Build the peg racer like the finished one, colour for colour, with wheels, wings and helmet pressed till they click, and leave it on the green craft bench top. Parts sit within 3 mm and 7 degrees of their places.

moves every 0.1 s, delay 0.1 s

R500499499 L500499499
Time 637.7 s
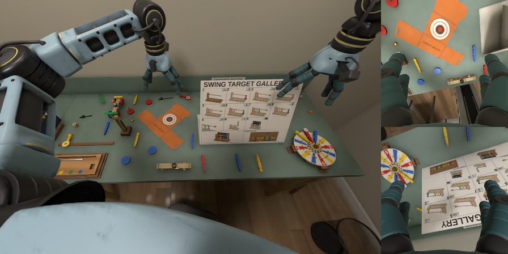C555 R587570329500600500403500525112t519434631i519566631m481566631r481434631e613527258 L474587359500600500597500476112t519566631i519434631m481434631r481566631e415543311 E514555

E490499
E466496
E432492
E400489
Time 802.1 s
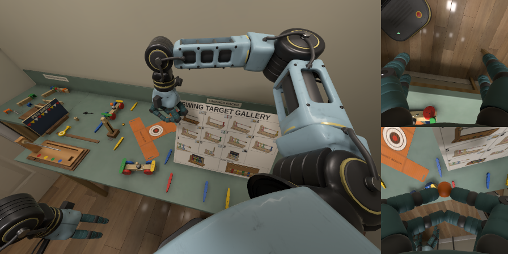C550 R480592332498600494590499457012t519486608i519514608m481506608r481494608e558535331 L415635258500600501400500505105t519563631i519441633m481437631r481564631e382557193 E468550

R452550466500484501500
R452551466500484501500
R452551466500483502500
R453551466500483502500
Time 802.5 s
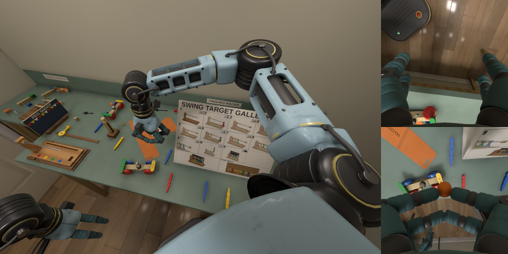C550 R464608321499600493597499475012t519486608i519514608m481506608r481494608e540541332 L415635258500600501400500505105t519563631i519441633m481437631r481564631e382557193 E468550

R454552467500484502500
R462551473501485502500
R474549481501487502500
R486539490501491502500
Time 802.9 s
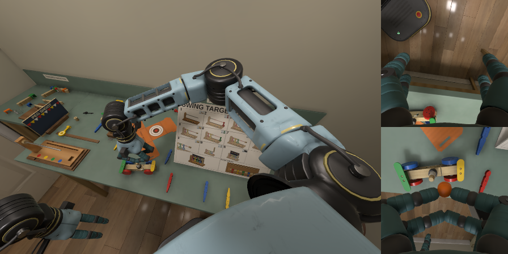C550 R449625310501600493600499493012t519486608i519514608m481506608r481494608e522551328 L415635258500600501400500505105t519563631i519441633m481437631r481564631e382557193 E468550

R495525496
hold
hold
hold
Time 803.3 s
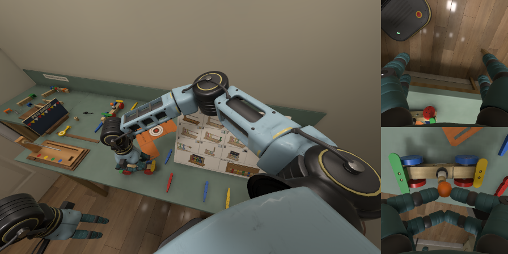C550 R445635308500600493600500501012t519486608i519514608m481506608r481494608e517556325 L416635258500600501400500505105t519563631i519441633m481437631r481564631e382557193 E468550

R501500500
R501500500500500500500
hold
R501500500
R499502501
R498504501
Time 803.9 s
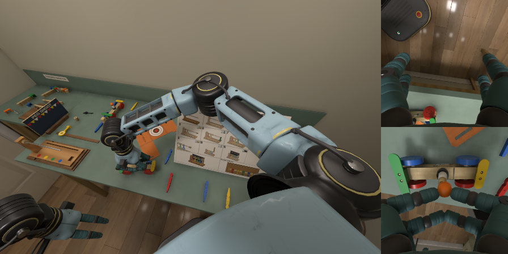C550 R445636308500600493600500501012t519486608i519514608m481506608r481494608e517557325 L415635258500600501400500505105t519563631i519441633m481437631r481564631e382557193 E468550

R499506501
R500507500500500500500
R501507499
R502505499
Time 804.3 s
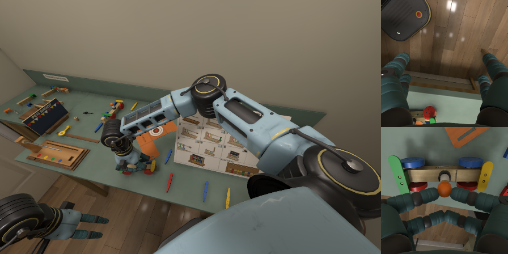C550 R444638308500600493600500501012t519486608i519514608m481506608r481494608e516558324 L416635258500600501400500505105t519563631i519441633m481437631r481564631e382557193 E468550

hold
R501501500500500500500
R501500500
hold
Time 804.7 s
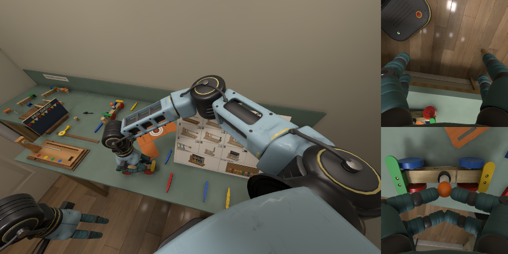C550 R444639308500600493600500501012t519486608i519514608m481506608r481494608e515558324 L415635258500600501400500505105t519563631i519441633m481437631r481564631e382557193 E468550

hold
hold
hold
R503499500
hold
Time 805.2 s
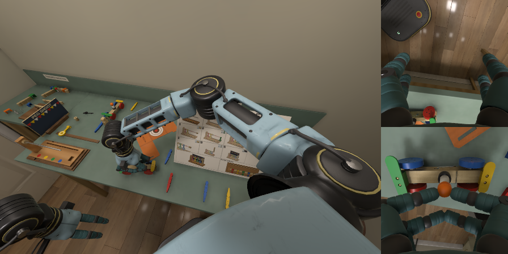C550 R444639308500600493600500501012t519486608i519514608m481506608r481494608e515558324 L416635258500600501400500505105t519563631i519441633m481437631r481564631e382557193 E468550

hold
hold
R502500499
hold
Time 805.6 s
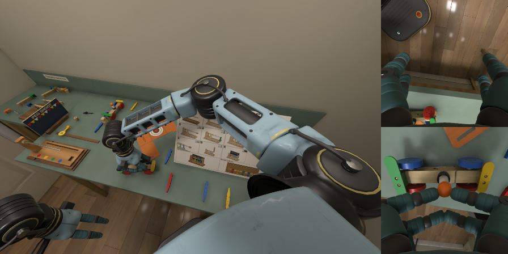C550 R444639308500600493600500501012t519486608i519514608m481506608r481494608e516558324 L415635258500600501400500505105t519563631i519441633m481437631r481564631e382557193 E468550

hold
hold
hold
hold
R501500500
